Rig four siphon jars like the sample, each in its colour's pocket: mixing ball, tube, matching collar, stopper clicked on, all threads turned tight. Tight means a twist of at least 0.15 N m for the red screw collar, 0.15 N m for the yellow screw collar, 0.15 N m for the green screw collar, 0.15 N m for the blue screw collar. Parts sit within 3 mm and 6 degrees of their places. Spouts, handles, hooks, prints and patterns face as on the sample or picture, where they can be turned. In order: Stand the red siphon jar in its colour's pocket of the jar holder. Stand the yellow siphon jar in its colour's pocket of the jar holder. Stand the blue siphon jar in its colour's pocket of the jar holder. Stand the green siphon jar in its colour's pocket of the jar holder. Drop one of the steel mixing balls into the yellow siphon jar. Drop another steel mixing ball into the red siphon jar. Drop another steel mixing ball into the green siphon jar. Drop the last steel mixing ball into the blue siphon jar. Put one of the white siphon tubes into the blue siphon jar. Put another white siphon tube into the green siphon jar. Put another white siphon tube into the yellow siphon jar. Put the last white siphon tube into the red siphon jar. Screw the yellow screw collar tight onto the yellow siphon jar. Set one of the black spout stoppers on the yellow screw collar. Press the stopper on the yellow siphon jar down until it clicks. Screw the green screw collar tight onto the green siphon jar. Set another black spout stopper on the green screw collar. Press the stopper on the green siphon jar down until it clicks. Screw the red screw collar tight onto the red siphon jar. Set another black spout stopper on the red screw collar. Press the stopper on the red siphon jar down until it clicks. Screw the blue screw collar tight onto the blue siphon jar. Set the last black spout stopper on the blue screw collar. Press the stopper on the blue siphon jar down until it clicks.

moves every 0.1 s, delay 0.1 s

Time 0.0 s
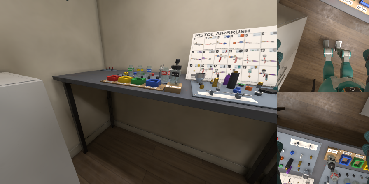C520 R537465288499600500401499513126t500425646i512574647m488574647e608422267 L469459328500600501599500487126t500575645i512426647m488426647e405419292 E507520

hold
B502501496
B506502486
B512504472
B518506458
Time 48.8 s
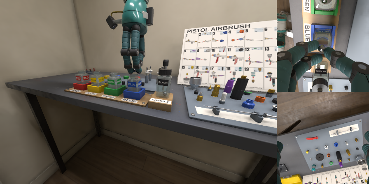C520 R564468265499600501418499557126t500425646i512574647m488574647e617425214 L503509321500600500538500592004t500510646i512486649m488492646e429443335 E534520

L500499501t500504499i500496499m500495500
L502493506500501500500t500512499i500490499m500488500
L504488514500502500500t500518500i500484499m500481500
L509490529500504500500i500489499
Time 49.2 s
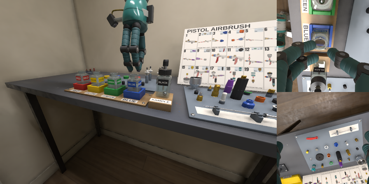C520 R564468265499600501418499557126t500425646i512574647m488574647e617425214 L503507323500600500539500592020t500519645i512479647m488483646e429443335 E534520

L514495544500505500500e511501504
L516500552500506500500e516503506
L516502554500507500500m500499501e520504507
L515504552500507500500
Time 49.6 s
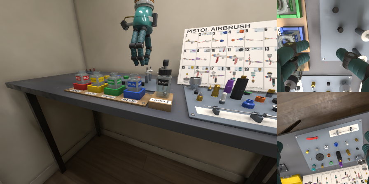C520 R564467265499600501418499557126t500425646i512574647m488574647e617424214 L510505343500600499546501589043t500530646i512470647m488471646e434444337 E534520

L514506549501506500500
L511510536501504499500
L507512522501503499500
L503508510
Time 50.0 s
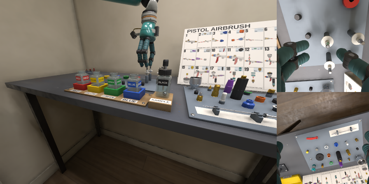C520 R564468265499600501418499557126t500425646i512574647m488574647e617424214 L515509361500600499553501585043t500531646i512470647m488470647e443447340 E534520

hold
hold
hold
L499509500t500496500i500504500m500505500
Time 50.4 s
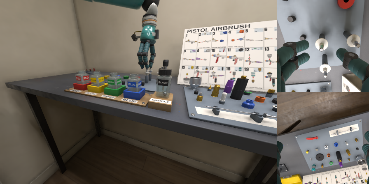C520 R564468265499600501418499557126t500425646i512574647m488574647e617425214 L516510362500600500554500584043t500531646i512470647m488470647e444448340 E534520

L498517500t500495500i500505500m500506500
L498516500t500495500i500505500m500506500
L499511500t500495500i500505500m500506500
Lt500495500i500505500m500506500
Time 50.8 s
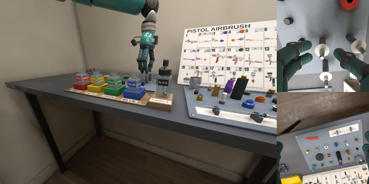C520 R564468265499600501418499557126t500425646i512574647m488574647e617425214 L515516362500600500554500584033t500526646i512475646m488476647e443450340 E534520

Lt500495500i500505500m500506500
L500500500t500495500i500505500m500506500
Lt500495500i500505500m500506500
Lt500495500i500505500m500506500
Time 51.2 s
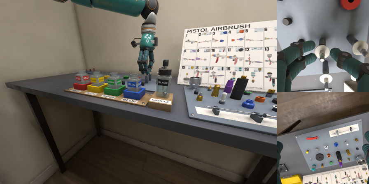C520 R564468265499600501418499557126t500425646i512574647m488574647e617425214 L515517362500600500554500584021t500520646i512481647m488483647e443451341 E534520

Lt500500499i500505500m500501499
Lt500498499i500501500m500503499
L500499500t500497499
L500491500t500496499m500503499
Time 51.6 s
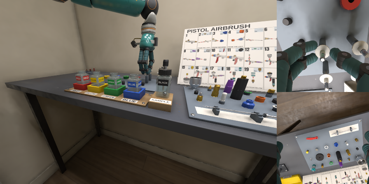C520 R564468265499600501418499557126t500425646i512574647m488574647e617425214 L515517362500600500554500584018t500519646i512483647m488484647e443451341 E534520

L500482500i500501499
L500477500
L500475499
L498476492e497487496
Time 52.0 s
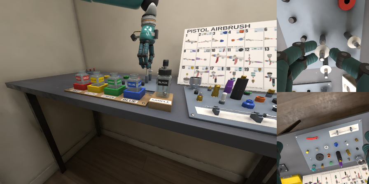C520 R564468265499600501418499557126t500425646i512574647m488574647e617425214 L515509362501600500554500584018t500519646i512483647m488485647e443449340 E534520

L494477481
L489481468
L486486456
L484489451
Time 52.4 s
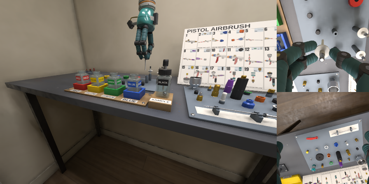C520 R564467265499600501418499557126t500425646i512574647m488574647e617424214 L511499352501600500554499584018t500519646i512483646m488485647e438443338 E534520

L484491450
L484493451
L485496454499500501500e487493493
L489502466e492494495
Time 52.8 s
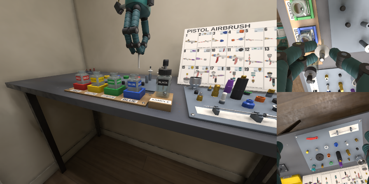C520 R564467265499600501418499557126t500425646i512574647m488574647e617425214 L504496330501600501554499584018t500519646i512483646m488485647e429441334 E534520

L494506479
L497505491
hold
hold
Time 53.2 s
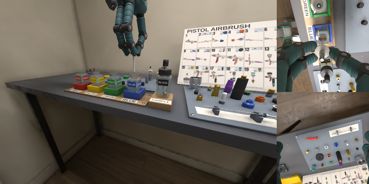C520 R564468265499600501418499557126t500425646i512574647m488574647e617425214 L501497322500600500554500584018t500519646i512483646m488485647e427440333 E534520

hold
L500503500
L500506500
L499514500
L499521500
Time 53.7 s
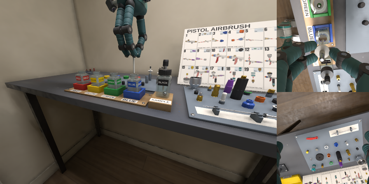C520 R564468265499600501418499557126t500425646i512574647m488574647e617425214 L501499322500600500554500584018t500519646i512483646m488485647e427440333 E534520

L500523500
L500521500
L500518500
L500515500
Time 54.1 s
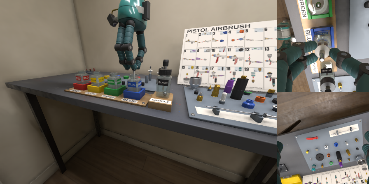C520 R564468265499600501418499557126t500425646i512574647m488574647e617424214 L501508322500600500554500584018t500519646i512483646m488485647e427443334 E534520

L500509500
hold
hold
hold
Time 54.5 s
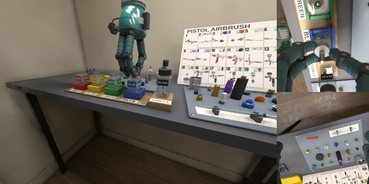C520 R564468265499600501418499557126t500425646i512574647m488574647e617425215 L501512322500600500554500584017t500518645i512482646m488485646e428445335 E534520

Lt500499500m500501500
L500501501t500501500i500501500m500501500
Lt500502500i500498500m500498500
Lt500503500i500497500m500497500
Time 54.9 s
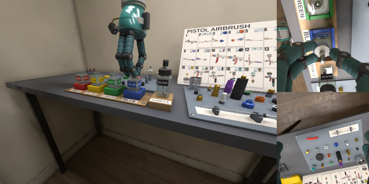C520 R564468265499600501418499557126t500425646i512574647m488574647e617425215 L501512322500600500554500584019t500519646i512482647m488485647e428445335 E534520

Lt500504500i500495500m500496500
L500499500t500507500i500492500m500490500
L500491500t500509500i500491500m500485500
L501482501m500489500
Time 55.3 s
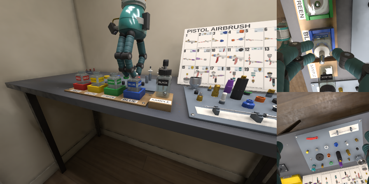C520 R564468265499600501418499557126t500425646i512574647m488574647e617425214 L501511322500600499554500584031t500525646i512476647m488478646e428445335 E534520

L506474508m500495500
L514472518e510491501
L524484529e521494505
L531497538e529500509
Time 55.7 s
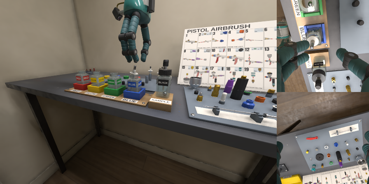C520 R564468265499600501418499557126t500425646i512574647m488574647e617425214 L506501328500600500554500584043t500531646i512471647m488470647e430442335 E534520

L534506543e533504510
L534510543
L533513542
L531514539
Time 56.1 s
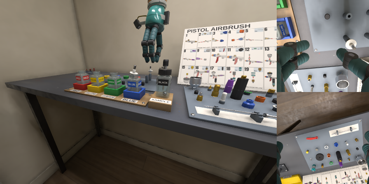C520 R564468265499600501418499557126t500425646i512574647m488574647e617424214 L521503346500600499554501584043t500531646i512471647m488470647e444443339 E534520

L522515528
L513515516
L506510507
hold
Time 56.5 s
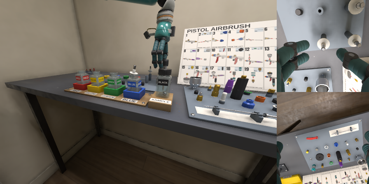C520 R564467265499600501418499557126t500425646i512574647m488574647e617424214 L529510356499600499554501584043t500531646i512471647m488470647e456448341 E534520

hold
hold
L499509500t500495500i500505500m500505500
L498517501
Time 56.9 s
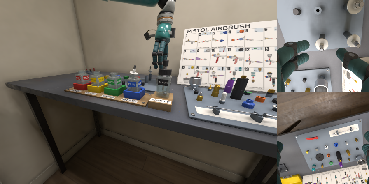C520 R564467265499600501418499557126t500425646i512574647m488574647e617424214 L530510357500600500554500584043t500531646i512471647m488470647e456448341 E534520

L498516501t500495500i500505500m500505500
L499511500t500495500i500505500m500505500
Lt500495500i500505500m500505500
Lt500495500i500505500m500505500
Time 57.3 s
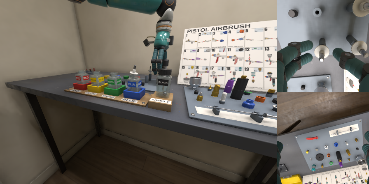C520 R564468265499600501418499557126t500425646i512574647m488574647e617424214 L529517357500600500554500584030t500524646i512477647m488476647e456451341 E534520

Lt500495500i500505500m500505500
Lt500495500i500505500m500505500
Lt500495500i500505500m500505500
Lt500499500i500505500m500505500
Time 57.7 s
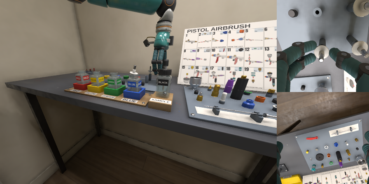C520 R564468265499600501418499557126t500425646i512574647m488574647e617424214 L529517357500600500554500584019t500518646i512483647m488482647e456451341 E534520

Lt500497499i500501499m500501499
L500499500
L500490500
L500480500
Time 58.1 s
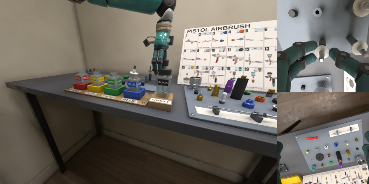C520 R564468265499600501418499557126t500425646i512574647m488574647e617424214 L529516357500600500554500584018t500518646i512483646m488482646e456451341 E534520

L500474500
L498473499
L486475491e484484495
L471479482e469485494
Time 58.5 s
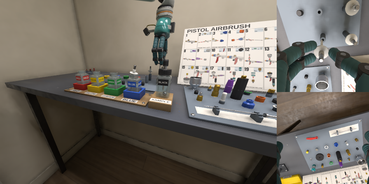C520 R564468265499600501418499557126t500425646i512574647m488574647e617424214 L528505356500600500554500584018t500518646i512482646m488482646e455447341 E534520

L460483475
L453488471
L450492469
L450493468
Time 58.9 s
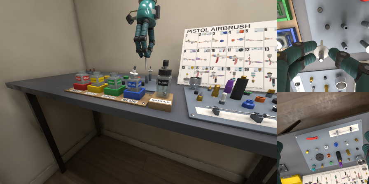C520 R564468265499600501418499557126t500425646i512574647m488574647e617425214 L509498345500600500554499584018t500518646i512482646m488482646e437442337 E534520

L451493468
L453495470
L465501478
L478507486
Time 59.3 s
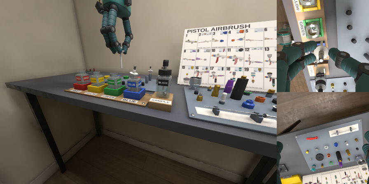C520 R564468265499600501418499557126t500425646i512574647m488574647e617425214 L488496332500600501554499584018t500518646i512482646m488482646e415442328 E534520

L490506493
hold
hold
hold
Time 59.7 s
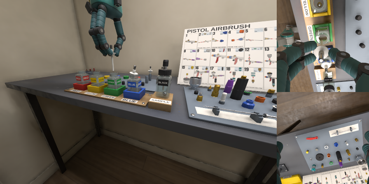C520 R564468265499600501418499557126t500425646i512574647m488574647e617425214 L484497329500600500554500584018t500518646i512482646m488482646e409443324 E534520

L500503501
L500507502
L500514501
L500520500
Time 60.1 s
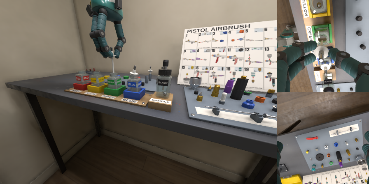C520 R564468265499600501418499557126t500425646i512574647m488574647e617425214 L484500330500600500554500584018t500518646i512482646m488482646e409444325 E534520

L500522500
L500521500
L500518500
L500515500
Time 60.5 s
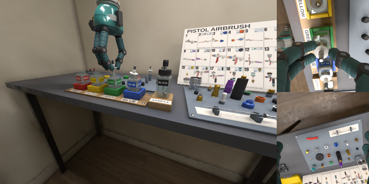C520 R564468265499600501418499557126t500425646i512574647m488574647e617425214 L484509330500600500554500584018t500518646i512482646m488482646e409445325 E534520

L500509500
hold
hold
L500500500t500499499
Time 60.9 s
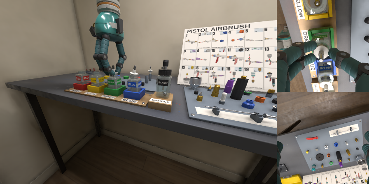C520 R564468265499600501418499557126t500425646i512574647m488574647e617425214 L484512330500600500554500584018t500517646i512483646m488482646e410446326 E534520

L500499500t500499500i500501500m500501500
Lt500501500i500499500m500499500
Lt500502500i500498500m500498500
Lt500503500i500496500m500496500
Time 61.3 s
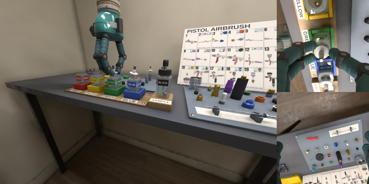C520 R564468265499600501418499557126t500425646i512574647m488574647e617425214 L484512330500600500554500584020t500518646i512482646m488481646e410446326 E534520

L500499500t500504500i500495500m500495500
L500491500t500511500i500490500m500490500
L502481502m500493500
L507474510m500495500e507492502
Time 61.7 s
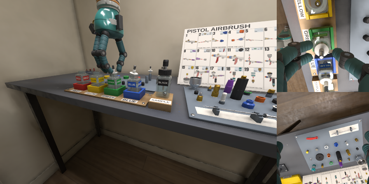C520 R564468265499600501418499557126t500425646i512574647m488574647e617425214 L484509330500600500554500584035t500526646i512475647m488474646e409446326 E534520

L515472519
L525483531
L532496541
L534504545
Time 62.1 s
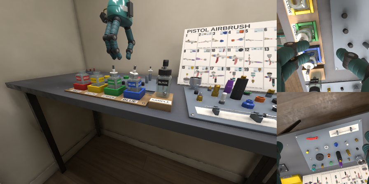C520 R564468265499600501418499557126t500425646i512574647m488574647e617425215 L493500340500600499554501584043t500530646i512471646m488471646e416443329 E534520

L535508545e538502517
L535509544e541502515
L535508545e543504513
L534511545
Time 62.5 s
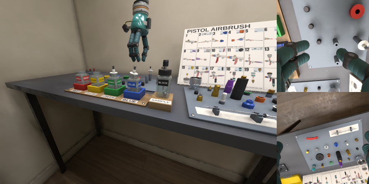C520 R564468265499600501418499557126t500425646i512574647m488574647e617424214 L508503360500600499554501584043t500531646i512471646m488471646e434444337 E534520

L531512541501500499500
L523514530
L514515518
L506509509
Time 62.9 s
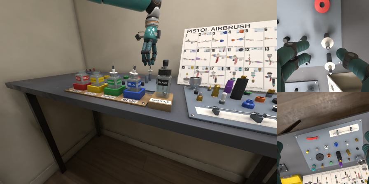C520 R564468265499600501418499557126t500425646i512574647m488574647e617424214 L520509375500600499554501584043t500531646i512471646m488471646e452449341 E534520

hold
L500500500
hold
L500502500t500495500i500504500m500504500
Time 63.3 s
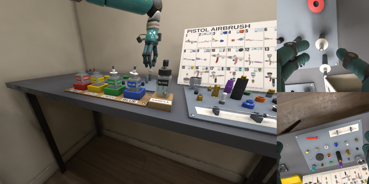C520 R564468265499600501418499557126t500425646i512574647m488574647e617425214 L521510376500600500554500584043t500531646i512471646m488471646e455450341 E534520

L499509500i500505500m500505500
L497516500t500494500i500505500
L498515500t500494500i500505500m500505500
L499511500t500495500i500505500m500505500
